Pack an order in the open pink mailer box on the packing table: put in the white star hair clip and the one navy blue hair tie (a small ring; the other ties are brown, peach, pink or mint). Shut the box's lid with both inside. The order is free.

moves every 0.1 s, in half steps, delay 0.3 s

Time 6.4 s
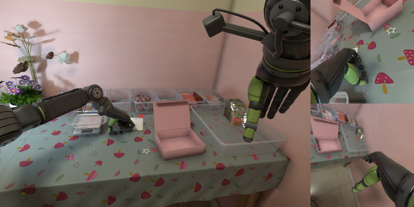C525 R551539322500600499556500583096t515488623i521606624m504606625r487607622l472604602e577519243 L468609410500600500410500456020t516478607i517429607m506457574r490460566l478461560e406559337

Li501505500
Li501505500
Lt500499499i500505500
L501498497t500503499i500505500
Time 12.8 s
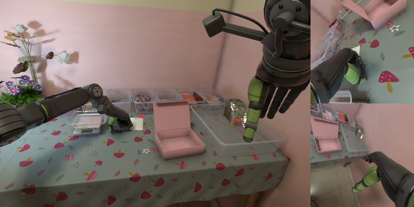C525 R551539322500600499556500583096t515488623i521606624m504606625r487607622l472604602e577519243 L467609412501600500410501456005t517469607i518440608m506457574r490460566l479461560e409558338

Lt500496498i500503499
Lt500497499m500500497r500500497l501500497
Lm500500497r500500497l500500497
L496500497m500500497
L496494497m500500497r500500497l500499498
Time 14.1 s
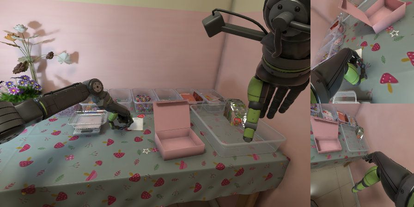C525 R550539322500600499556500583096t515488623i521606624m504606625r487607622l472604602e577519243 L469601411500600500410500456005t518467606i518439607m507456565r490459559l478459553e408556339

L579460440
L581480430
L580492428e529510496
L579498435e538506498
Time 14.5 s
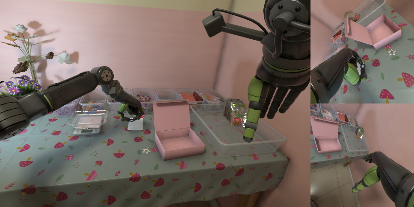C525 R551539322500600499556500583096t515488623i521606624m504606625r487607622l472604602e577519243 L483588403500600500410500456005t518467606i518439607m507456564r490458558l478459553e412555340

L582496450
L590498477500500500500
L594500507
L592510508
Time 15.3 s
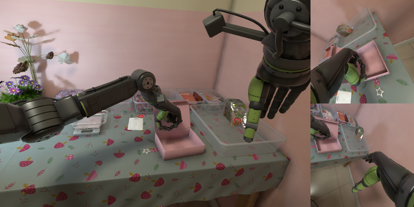C525 R551539322500600499556500583096t515488623i521606624m504606625r487607622l472604602e577519243 L523589388500600499410499457005t517467606i518439607m507456564r490458557l478459552e439553337

L510504493
hold
hold
hold
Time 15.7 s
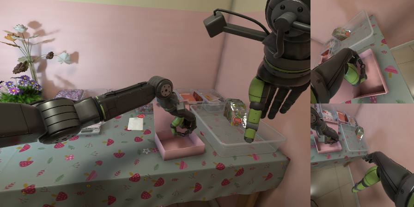C525 R551539322500600499556500583096t515488623i521606624m504606625r487607622l472604602e577519243 L530591386500600500410500456005t517467606i518439607m507456564r490458557l478459552e446552335

hold
hold
L497498499
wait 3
L497512499
L498530501
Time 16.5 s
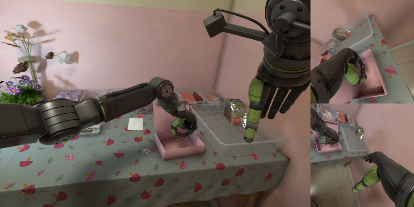C525 R551539322500600499556500583096t515488623i521606624m504606625r487607622l472604602e577519243 L530592386500600500410500456005t517467606i518439607m507456564r490458557l478459552e446552335

L500552500
L499564498
L498556496
L496540497
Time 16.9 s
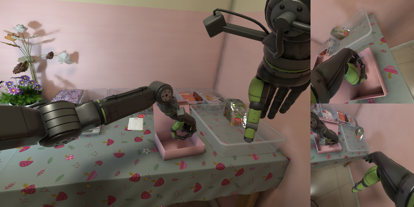C525 R551539322500600499556500583096t515488623i521606624m504606625r487607622l472604602e577519243 L530600386500600500410500456005t517467606i518439607m507456564r490458557l478459552e446554334

L499520498
L499508498
L499500498
hold
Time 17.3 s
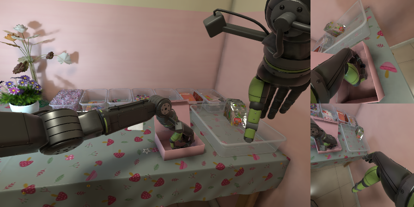C525 R551539322500600499556500583096t515488623i521606624m504606625r487607622l472604602e577519243 L530608386500600500410500456005t517467606i518440607m507456564r490458557l478459552e448557332

hold
Lt500499500i500502499
Lt500499500i500501500
Lt500502500i500498500
Lt500505501i500495500
Lt500507500i499493500m500500502r500500502l500500502
Lt500506501i499493500m500501505r500500503l500500503
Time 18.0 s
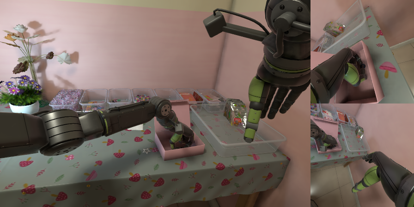C525 R551539322500600499556500583096t515488623i521606624m504606625r487607622l472604602e577519243 L530608386500600500410500456006t517469606i518439607m507456564r490458557l478459552e448557332

Lt500504500i499494501m500501507r500501504l500500503
Li499496501m500500506r500500504l501502503
Lm500500505l501502503
Lt500498499i500501500r500501504l501501503
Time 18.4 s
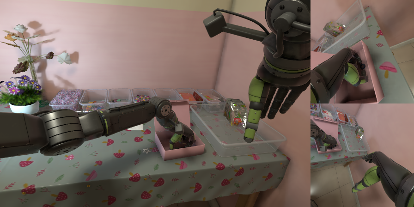C525 R551539322500600499556500583096t515488623i521606624m504606625r487607622l472604602e577519243 L531608386500600500410500456015t517475607i517432607m507457570r490459561l478459555e448557332

Lt500494498i501504499m500500499r500501501l500500501
Lt500491498i501508498m500500497r500500498l500499498
Lt500492498r500500497l501500497
L499490498t500496499i500504499l501500498
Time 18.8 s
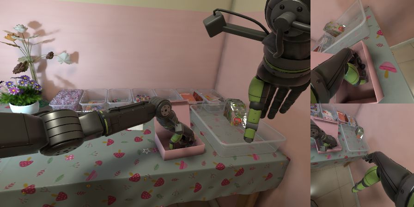C525 R551539322500600499556500583096t515488623i521606624m504606625r487607622l472604602e577519243 L530608386500600500410500456012t517472605i518434606m507456573r490459564l478461558e448557332

L499474498t500504501i500496501m500500501r500501501l501500501
L495456498501496502500t499510502i498491502m500500502r500500502l500500502
L488444499501490502500t499512503i498489502r500499503
L482442500500482500500m500500503r500500502l500500502
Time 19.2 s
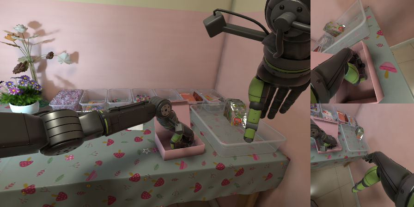C525 R551539322500600499556500583096t515488623i521606624m504606625r487607622l472604602e577519243 L530605386500600500410500456008t517469605i518436606m507457571r490460562l479460557e448556332

L477448499502472499500t500504500r500500502
L469460496500466500500i500499500
L462470497500464500500l500500501
L458478497500464500500r500501501e468506508
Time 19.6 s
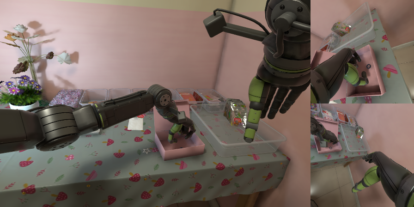C525 R551539322500600499556500583096t515488623i521606624m504606625r487607622l472604602e577519243 L527595386500600500417500445022t517479607i516427608m507457574r490459565l479461559e442556335

L455486497500464500500
L452492496500464500500
L450496495500464500500
L450496495499464503500
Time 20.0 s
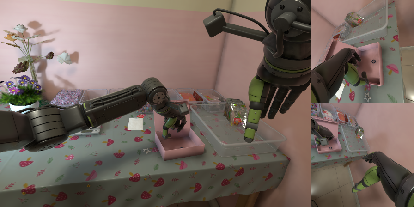C525 R551539322500600499556500583096t515488623i521606624m504606625r487607622l472604602e577519243 L518591385501600500437501422023t517479606i517426608m507457575r490460566l478461560e434558336

L450498495499464503500
L452500496500464500500
L452506496500464500500
L457512496499466503500
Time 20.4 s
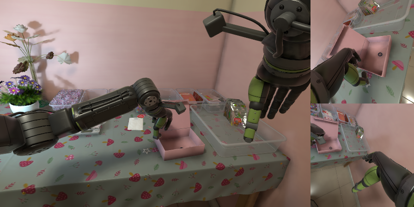C525 R551539322500600499556500583096t515488623i521606624m504606625r487607622l472604602e577519243 L508590385500600500457500410023t517479606i517426608m507457575r490460566l478461560e428562335

L463516495499468503500
L470516495500472500500
L478512498500480500500
L486508499501488502500
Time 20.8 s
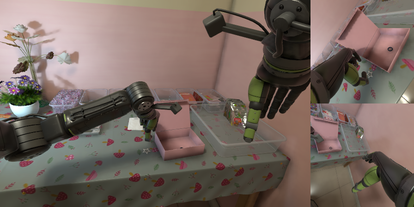C525 R551539322500600499556500583096t515488623i521606624m504606625r487607622l472604602e577519243 L499593384500600500481500402023t517479606i517426608m507457575r490460566l478461560e425565334

L492502498501492502500
L496500497
hold
hold
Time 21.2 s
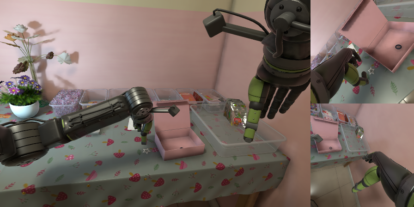C525 R551539322500600499556500583096t515488623i521606624m504606625r487607622l472604602e577519243 L496595384500600500493500400023t517479606i517426608m507457575r490460566l478461560e424567333

hold
hold
hold
L501498497
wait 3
L498514496
L498534496
L497548495500498500500
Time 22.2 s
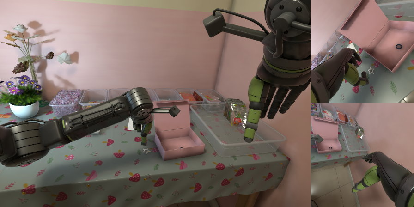C525 R551539322500600499556500583096t515488623i521606624m504606625r487607622l472604602e577519243 L496596384500600500493500400023t517479606i517426608m507457575r490460566l478461560e424567332

L497550495e494514489
L497544495e494510492
L496534497
L499520498
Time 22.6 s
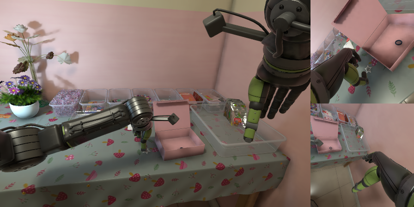C525 R551539322500600499556500583096t515488623i521606624m504606625r487607622l472604602e577519243 L496605383500600500493500400023t517479606i517426608m507457575r490460566l478461560e424570330

L499510498
hold
hold
L499492498
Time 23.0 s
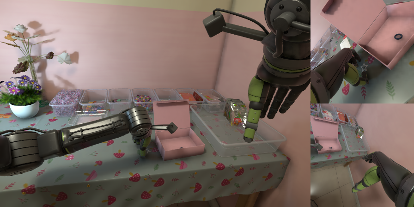C525 R551539322500600499556500583096t515488623i521606624m504606625r487607622l472604602e577519243 L495609383500600501494501400022t517479606i517427607m507457575r490460566l478461560e423571329

L498478496i500499502
L495464498500508500500
L490458498500518500500i500501500
L487460500500526500500i500501499
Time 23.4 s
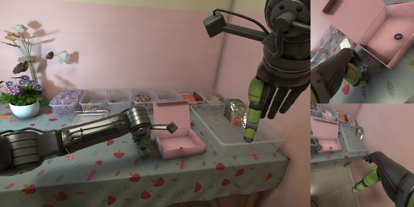C525 R551539322500600499556501583096t515488623i521606624m504606625r487607622l472604602e577519243 L495607383500600500493500400023t517479606i517426608m507457575r490460566l478461560e423571330

L487466500499530498500
L487470500499530498500
L486474499500528500500
L488480499500522500500
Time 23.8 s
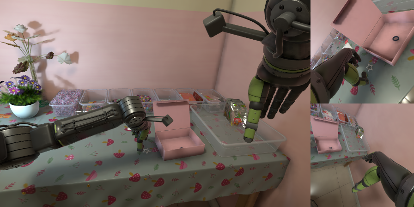C525 R551539322500600499556500583096t515488623i521606624m504606625r487607622l472604602e577519243 L493600383500600500476500403023t517480606i517427607m507457575r490460566l478461560e417568332

L493486499500516500500
L495490498500510500500
hold
L499496498
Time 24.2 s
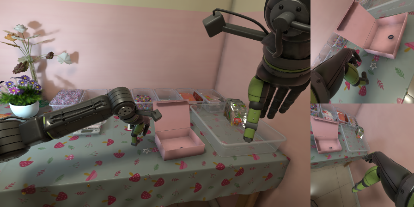C525 R551539322500600499556500583096t515488623i521606624m504606625r487607622l472604602e577519243 L491596383500600500460500408023t517480606i517427607m507457575r490460566l478461560e411566333

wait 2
L502498499500496500500
L505498497500490500500
L510496497500480500500
L514496497500470500500
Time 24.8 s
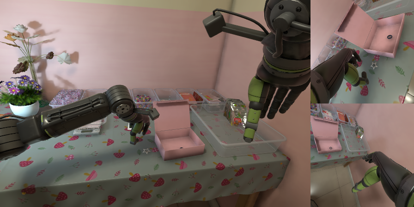C525 R551539322500600499556500583096t515488623i521606624m504606625r487607622l472604602e577519243 L490596383500600500459500409023t517480606i517427607m507457575r490460566l478461560e411566334

L514498497500468500500
L514498497500468500500
L510496497501474502500
L508496498501482502500
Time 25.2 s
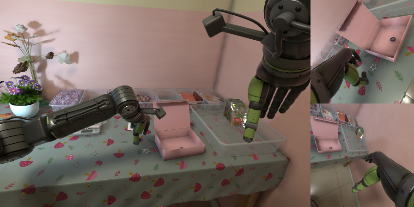C525 R551539322500600499556500583096t515488623i521606624m504606625r487607622l472604602e577519243 L493595383500600500475500403023t517480606i517427607m507457575r490460566l478461560e418567333

L504498498500490500500
L501498497500494500500
Le500494504
hold
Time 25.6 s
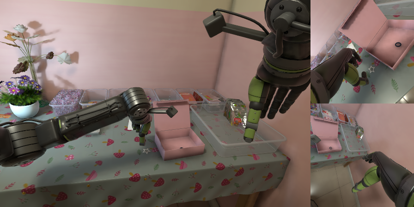C525 R551539322500600499556500583096t515488623i521606624m504606625r487607622l472604602e577519243 L495595383500600500491500400023t517480606i517427607m507457575r490460566l478461560e423567332

hold
hold
L500514500
L498534501
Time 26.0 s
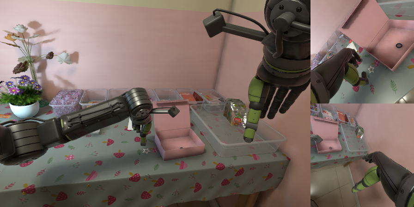C525 R551539322500600499556500583096t515488623i521606624m504606625r487607622l472604602e577519243 L495595383500600500493500400023t517480606i517427607m507457575r490460566l478461560e423566333

L497548499
L497552499
L499544498
L499532498
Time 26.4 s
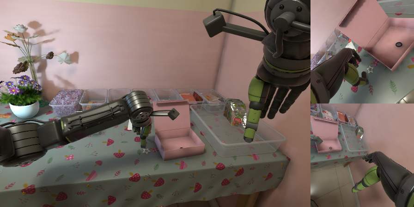C525 R551539322500600499556500583096t515488623i521606624m504606625r487607622l472604602e577519243 L495600383500600500493500400023t517480606i517427607m507457575r490460566l478461560e423569331

L499520498
L499510498
Li500499501
hold
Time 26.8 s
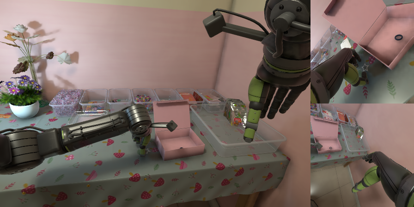C525 R551539322500600499556500583096t515488623i521606624m504606625r487607622l472604602e577519243 L495609383500600500493500400023t517480606i517427607m507457575r490460566l478461560e423571329

hold
L499492498i500498502
L499478498
L495462498500508500500
L490456498500518500500i499500500
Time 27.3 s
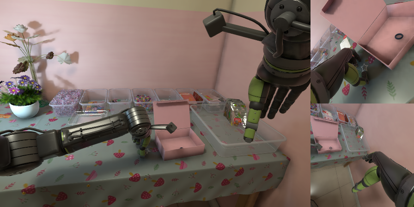C525 R551539322500600499556500583096t515488623i521606624m504606625r487607622l472604602e577519243 L495609383500600500493500400023t517479606i517427607m507457575r490460566l478461560e423571329

L486462499500528500500i500501499
L484468499499532498500
L484472499499532498500
L486474499500530500500e464482513
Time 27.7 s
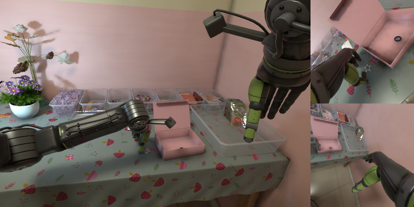C525 R551539322500600499556500583096t515488623i521606624m504606625r487607622l472604602e577519243 L494602383500600500484500401023t517480606i516426608m507457575r490460566l478461560e419569332

L488480499500524500500
L493484499500516500500
L496490497500510500500
hold
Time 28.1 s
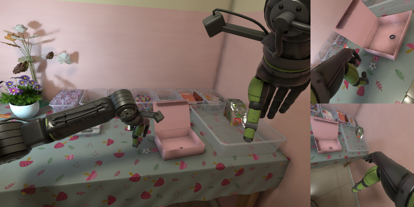C525 R551539322500600499556500583096t515488623i521606624m504606625r487607622l472604602e577519243 L491597383500600500462500407023t517480606i517427607m507457575r490460566l478461560e411566334

hold
L499498498
hold
hold
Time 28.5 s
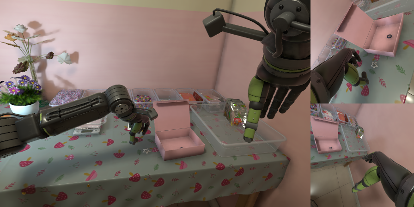C525 R551539322500600499556500583096t515488623i521606624m504606625r487607622l472604602e577519243 L490596383500600500457500410023t517480606i517427607m507457575r490460566l478461560e410565334

L502498499500496500500
L505498497500488500500
L510496497500478500500
L514496497500470500500
L516496496502466499500
L516498496503466501500
L512498498501472502500
